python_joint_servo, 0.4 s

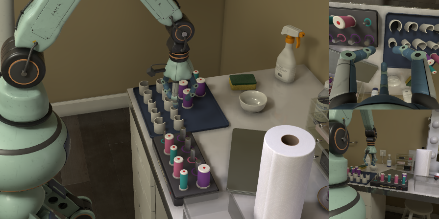R joints -2 22 114 -2 36 -62, 426 15 151, -1 -1 -100, 42 91 -1, 46, tips 0 -31 146, 27 15 146, -27 15 146. Torso joints 271. Base. Camera 88 -1325 1101, 17 79 -58, 98 -22 0
arm.servo_j([-0.040, 0.387, 1.987, -0.027, 0.634, -1.075])
arm.gripper.move(0.046)
arm.move_thumb(0.000, -0.031, 0.146)
arm.move_index(0.027, 0.015, 0.146)
arm.move_middle(-0.027, 0.015, 0.146)
torso.move(0.271)
base.move(0.000, 0.000, 0.000)

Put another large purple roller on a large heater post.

arm.servo_j([-0.239, 0.524, 1.753, -0.050, 0.734, -0.828])
